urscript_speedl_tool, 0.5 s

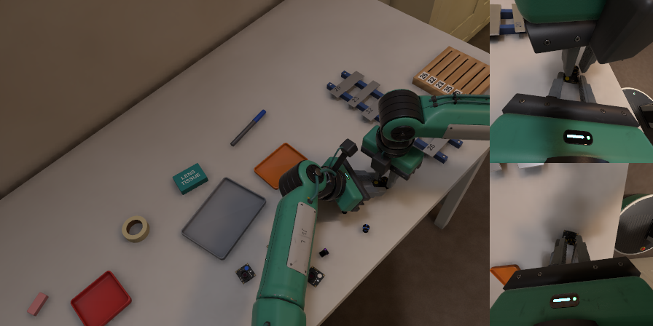R 193 833 498, 0 100 -1, 70 -1 -72, 20. L 173 851 495, 77 58 27, 34 -1 -94, 31. Camera 870, -11 82 56, 99 13 0

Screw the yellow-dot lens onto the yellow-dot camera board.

speedl(in_tool([-0.001, 0.000, 0.001, 0.00, -0.01, -2.02]), a=5) # right
rq_move(215) # right
speedl(in_tool([0.000, 0.000, 0.000, 0.00, 0.00, 0.00]), a=5) # left
rq_move(202) # left
